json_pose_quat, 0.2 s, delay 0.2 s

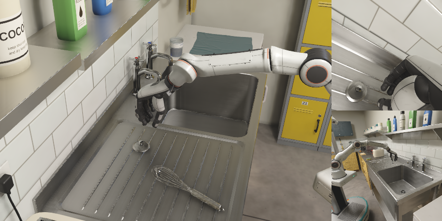R 651 600 975, 0 1 -100, 84 54 1, 20, tips 21 46 177, 30 87 178, 6 86 177, -17 86 172, -40 89 155. Camera -470 1154 1831, 74 -41 -54, -47 -88 2
{"arm": {"position": [0.651, 0.600, 0.975], "rotation": [0.001, -0.478, -0.878, -0.005], "gripper": 0.020, "thumb": [0.021, 0.046, 0.177], "index": [0.030, 0.087, 0.178], "middle": [0.006, 0.086, 0.177], "ring": [-0.017, 0.086, 0.172], "little": [-0.040, 0.089, 0.155]}}

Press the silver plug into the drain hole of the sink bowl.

{"arm": {"position": [0.632, 0.630, 0.970], "rotation": [0.000, -0.478, -0.878, -0.005], "gripper": 0.036, "thumb": [0.021, 0.038, 0.176], "index": [0.030, 0.095, 0.178], "middle": [0.006, 0.095, 0.178], "ring": [-0.017, 0.096, 0.173], "little": [-0.039, 0.098, 0.155]}}
